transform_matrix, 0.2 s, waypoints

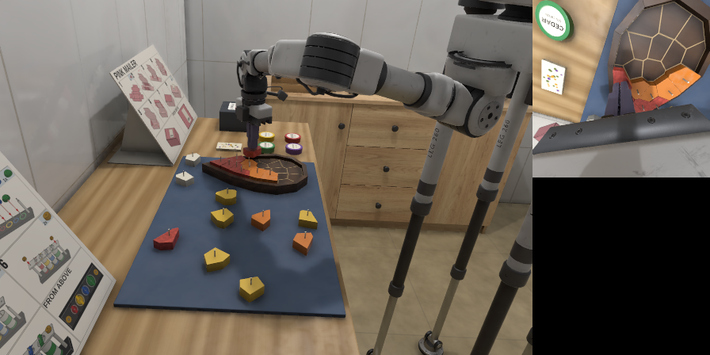R 582 -378 85, -1 0 -100, -24 97 0, 1. Base. Camera 967 584 531, -36 -80 -47, -92 39 5
matrix: -0.972 -0.236 -0.009 0.582 -0.236 0.972 -0.001 -0.378 0.009 0.001 -1.000 0.085; gripper: 0.001
base: 0.000 0.000 0.000

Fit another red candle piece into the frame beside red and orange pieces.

matrix: -0.972 -0.237 -0.009 0.582 -0.237 0.972 -0.001 -0.378 0.009 0.001 -1.000 0.078; gripper: 0.000
